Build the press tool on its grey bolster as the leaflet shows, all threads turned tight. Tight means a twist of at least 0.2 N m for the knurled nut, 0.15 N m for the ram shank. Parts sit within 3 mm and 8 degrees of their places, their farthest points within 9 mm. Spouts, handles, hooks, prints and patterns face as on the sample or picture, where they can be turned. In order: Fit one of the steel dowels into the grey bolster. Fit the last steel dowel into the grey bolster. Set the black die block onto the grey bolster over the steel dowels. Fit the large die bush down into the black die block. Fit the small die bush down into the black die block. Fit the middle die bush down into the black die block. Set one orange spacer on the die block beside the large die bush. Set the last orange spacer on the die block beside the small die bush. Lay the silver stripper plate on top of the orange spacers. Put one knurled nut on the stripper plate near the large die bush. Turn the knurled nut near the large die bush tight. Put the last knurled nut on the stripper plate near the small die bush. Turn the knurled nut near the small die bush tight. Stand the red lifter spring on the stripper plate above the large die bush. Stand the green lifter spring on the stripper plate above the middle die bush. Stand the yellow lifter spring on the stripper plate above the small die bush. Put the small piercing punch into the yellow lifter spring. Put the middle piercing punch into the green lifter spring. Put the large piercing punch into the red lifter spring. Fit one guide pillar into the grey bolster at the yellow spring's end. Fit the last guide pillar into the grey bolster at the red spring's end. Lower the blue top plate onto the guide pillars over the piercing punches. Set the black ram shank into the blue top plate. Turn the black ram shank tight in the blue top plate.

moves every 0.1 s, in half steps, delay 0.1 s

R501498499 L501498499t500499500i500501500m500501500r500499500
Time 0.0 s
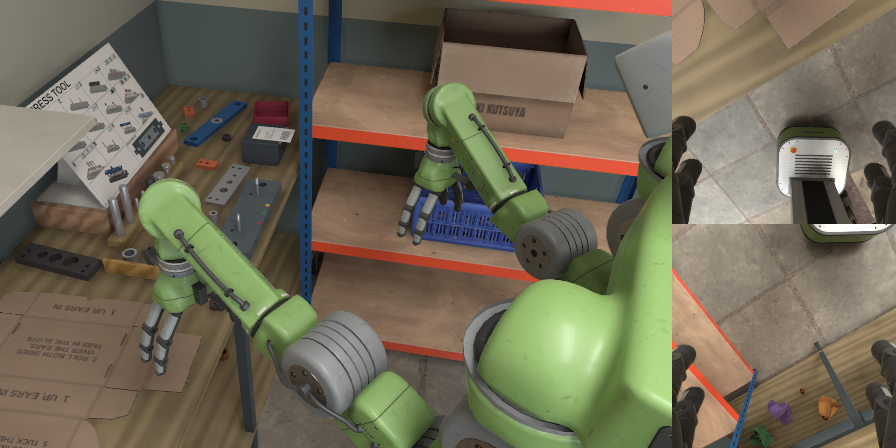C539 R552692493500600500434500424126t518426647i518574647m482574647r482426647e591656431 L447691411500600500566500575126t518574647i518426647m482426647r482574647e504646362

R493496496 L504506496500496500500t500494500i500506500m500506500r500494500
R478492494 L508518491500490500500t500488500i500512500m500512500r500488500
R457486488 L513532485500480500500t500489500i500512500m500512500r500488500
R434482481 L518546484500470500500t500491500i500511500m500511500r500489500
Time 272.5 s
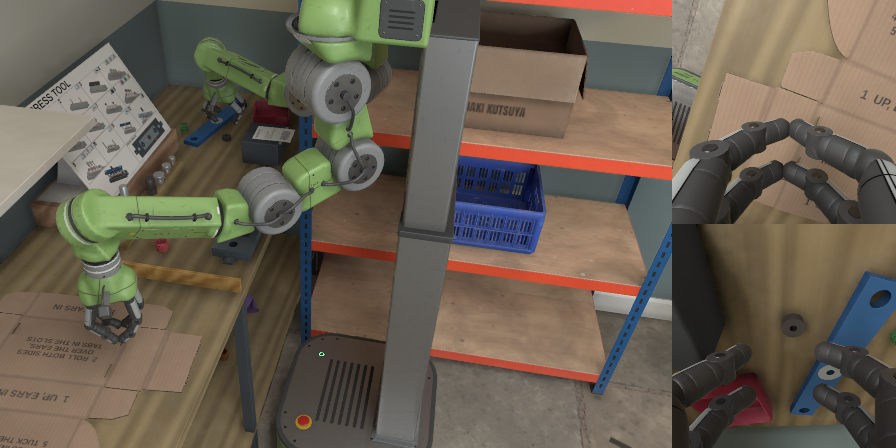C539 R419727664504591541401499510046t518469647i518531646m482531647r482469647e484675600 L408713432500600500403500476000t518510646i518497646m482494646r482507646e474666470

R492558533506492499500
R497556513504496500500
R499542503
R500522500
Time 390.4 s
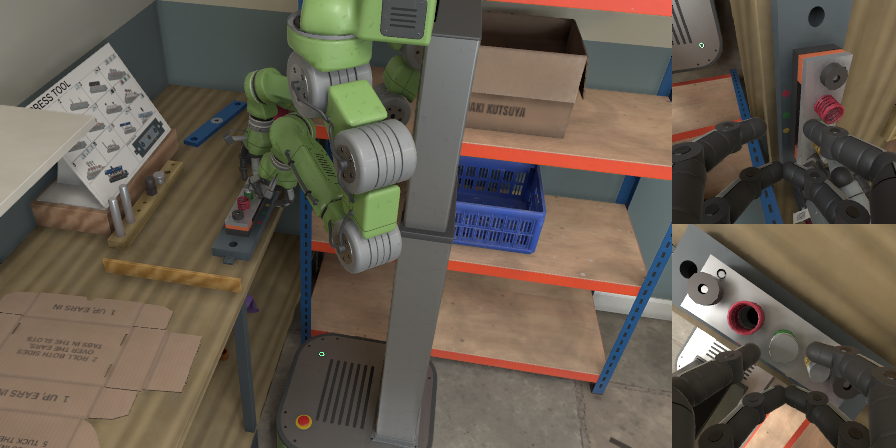C539 R453720566486599495456499590033t518476647i518524646m482506646r482495646e534677585 L466713543476588542408466520026t518521647i518479647m482494646r482505646e517672450

hold
hold
hold
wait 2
R496486502m500518501r500480501e497486499 L501504493495500498500
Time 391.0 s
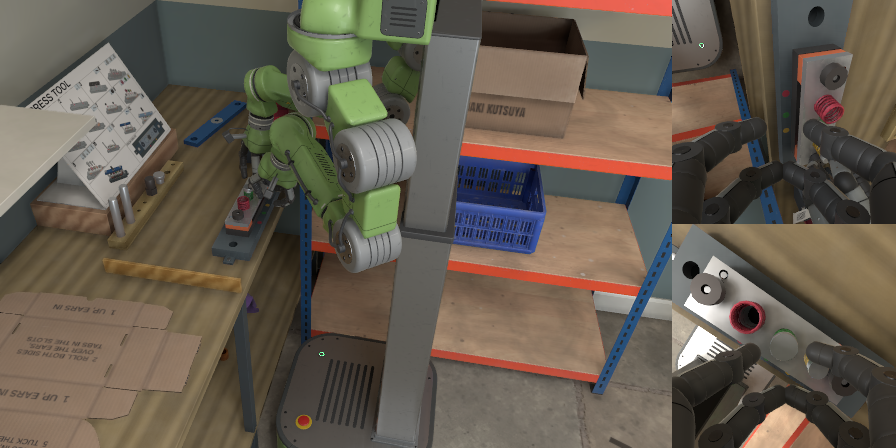C539 R453720566487599495456499590033t518476647i518524646m482506646r482495646e534677585 L466713543476588542408466520026t518521647i518479647m482494646r482505646e517672450

R489472505t500497500i500503500m500522501r500477501e488484495 L500508482488500495500e503498512
R464468518500502500500 L501514470481500489500e503510523
R437478531500504500500t500498500 L502520459474500484500e500518531
R417492539m500503500r500496500 L501522453469500482500e496514538
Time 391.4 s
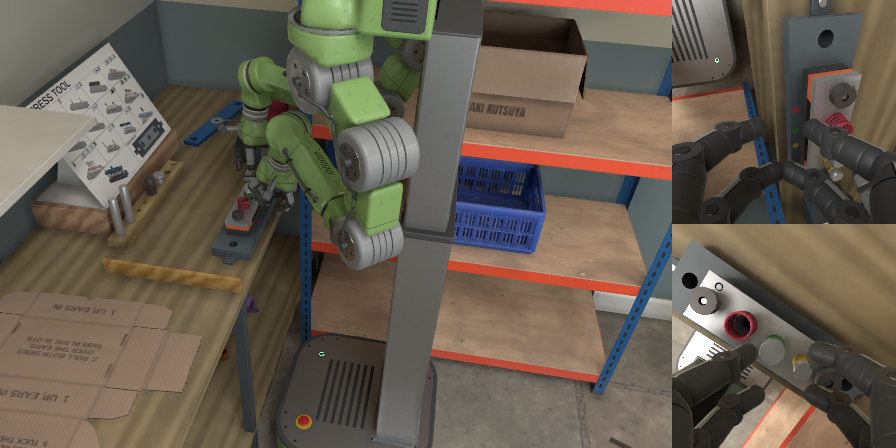C539 R446714570487599495457499590038t518473647i518527646m482526647r482474647e527675583 L467717536483594530406475524026t518521647i518479647m482494646r482505646e518673454

R408510543500504500500r500499500 L500524451466500481500e491512540
R404516545 L501524453466500481500e487510537
R404516545499504503500 L501522457470500484500e487506533
R406516544499506503500e453504503 L503516465476500487500e490506525
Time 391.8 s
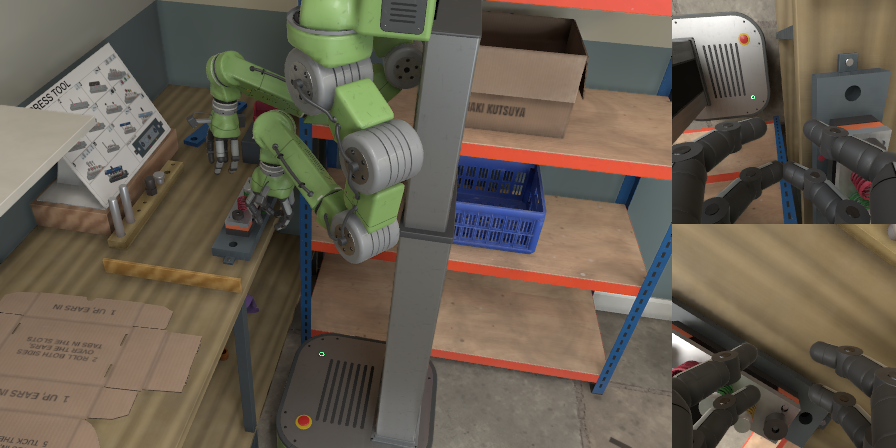C539 R425717579487599494459500591038t518473647i518527646m482527647r482473647e507677581 L467722526496600508404494527026t518521647i518479647m482494646r482505646e516675462

R406518544501506502500 L502510477482500491500e491504518
R406518544502504499500 L504506489
R404516545501504502500
R406516544499504503500
